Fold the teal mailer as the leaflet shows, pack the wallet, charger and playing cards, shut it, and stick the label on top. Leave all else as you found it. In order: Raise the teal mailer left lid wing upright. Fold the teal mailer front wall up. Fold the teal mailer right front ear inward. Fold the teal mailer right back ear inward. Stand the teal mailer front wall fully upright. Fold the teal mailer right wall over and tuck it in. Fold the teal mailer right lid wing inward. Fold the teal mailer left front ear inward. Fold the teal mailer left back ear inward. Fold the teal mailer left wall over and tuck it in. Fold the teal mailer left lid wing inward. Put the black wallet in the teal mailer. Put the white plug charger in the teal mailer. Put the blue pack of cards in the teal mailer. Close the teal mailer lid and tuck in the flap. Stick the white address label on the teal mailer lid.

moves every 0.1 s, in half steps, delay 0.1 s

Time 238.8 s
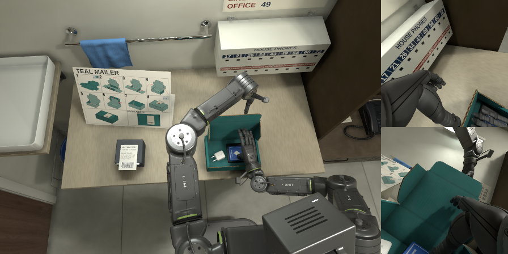C568 R547791349468560574496421562081t514471591i518610589m503611591r489611588l474605569e630753291 L553748372502595468461471413070t513502604i518419605m504419606r490419602l476418589e487696316

Rt498495496 L503514450481500497500
Rt498494496 L503524453477500499500
R499510502504500501500t498493495 L500532456476500498500
Rt497492494 L501538459476500498500e498516499
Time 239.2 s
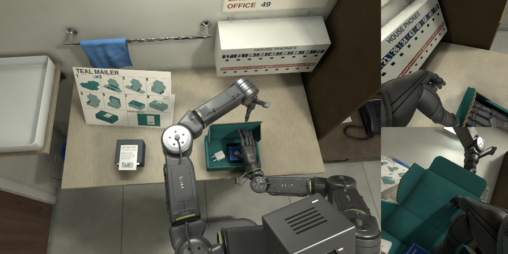C568 R547791349468559575496421561081t513472592i518610589m503610591r490610588l474605569e630753291 L554751365502591458461462416068t511500604i518419605m504419606r490419602l476418589e485698316

Rt500491493 L500544463477500499500t502504500e503520500
Rt498491492r499502499 L500548469478500498500
R499512507t501490491r499503499 L501552474480500499500t502504500
Rt497490490 L501556480483500499500
